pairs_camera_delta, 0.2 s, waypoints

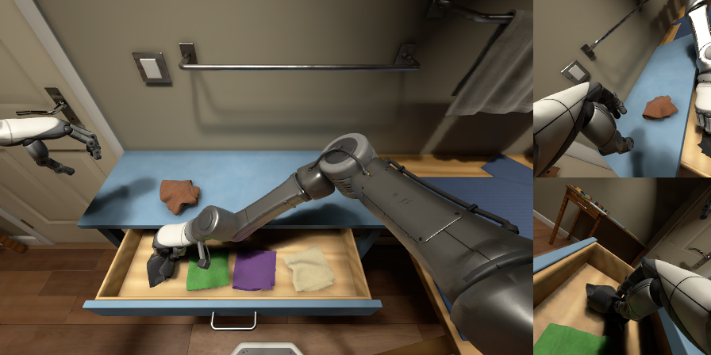R -285 228 661, -29 64 71, -96 -24 -17, 1, tips 17 44 133, 25 61 135, 7 61 135, -11 57 131. L -445 -38 537, 10 57 81, -63 67 -39, 47, tips 13 -19 134, 25 -82 135, 7 -82 135, -11 -83 131. Base. Head 0 47. Camera 1412, 0 -68 -73

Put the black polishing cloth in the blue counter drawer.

R: position x=-1 y=-1 z=+5 rotation rx=+0.0 ry=+0.7 rz=+0.5 grip=-1 thumb thumb_x=+0 thumb_y=+5 thumb_z=-1 index index_x=-1 index_y=-5 index_z=-2 middle middle_x=+0 middle_y=-2 middle_z=-1 ring ring_x=+0 ring_y=+0 ring_z=+0 | L: position x=+0 y=+0 z=+0 grip=-1 thumb thumb_x=+0 thumb_y=+0 thumb_z=+0 index index_x=+0 index_y=+0 index_z=+0 middle middle_x=+0 middle_y=+0 middle_z=+0 ring ring_x=+0 ring_y=+0 ring_z=+0 | base forward=+0 left=+0 turn_left=+0.0 | head pan=-0.1 tilt=+0.0
